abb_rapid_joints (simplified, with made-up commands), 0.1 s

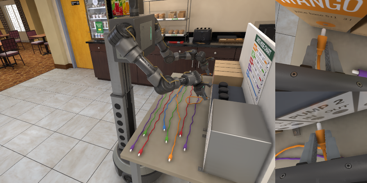R joints 41 1 -64 72 -38 -56 108, 557 81 64, 43 28 -86, 0 -95 -31, 17. L joints 14 27 19 75 -38 -63 14, 551 583 65, 43 24 -87, 0 -96 -26, 17. Torso joints 919. Base. Camera 561 -1073 715, -39 79 -47, 91 41 -7
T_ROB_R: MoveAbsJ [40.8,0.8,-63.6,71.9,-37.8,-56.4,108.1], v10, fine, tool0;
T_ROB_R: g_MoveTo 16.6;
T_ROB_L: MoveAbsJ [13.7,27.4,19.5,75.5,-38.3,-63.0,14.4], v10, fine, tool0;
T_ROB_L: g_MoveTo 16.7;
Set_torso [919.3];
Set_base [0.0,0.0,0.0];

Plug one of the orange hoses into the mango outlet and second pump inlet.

T_ROB_R: MoveAbsJ [42.4,-0.2,-63.2,67.7,-37.0,-53.8,106.2], v200, fine, tool0;
T_ROB_R: g_MoveTo 0.0;
T_ROB_L: MoveAbsJ [16.9,28.0,16.2,71.5,-35.5,-61.9,13.2], v200, fine, tool0;
T_ROB_L: g_MoveTo 0.2;
